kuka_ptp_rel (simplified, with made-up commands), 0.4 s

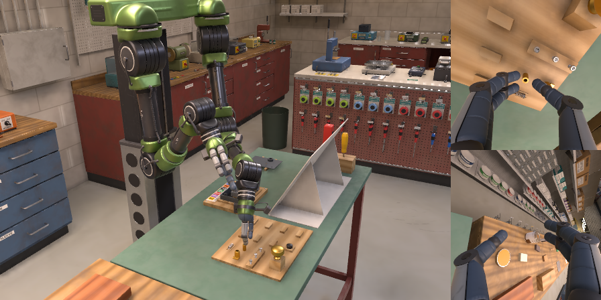R joints 15 -1 142 0 -108 41, 500 -397 1259, 69 -62 -38, 0 -52 85, 60, tips 0 -39 145, 12 38 146, -12 38 146. L joints -45 16 74 19 -54 149, 445 -189 924, 0 0 -100, 34 -94 0, 20, tips 0 19 146, 12 -18 147, -12 -18 147. Torso joints 796. Base. Camera 1015 -1283 1760, -47 80 -38, 87 50 -3

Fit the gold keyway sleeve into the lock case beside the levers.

R: GRIP(60.5)
L: PTP_REL {A1 -0.11, A2 0.39, A3 -4.23, A4 0.96, A5 3.65, A6 -1.54}
L: GRIP(20.1)
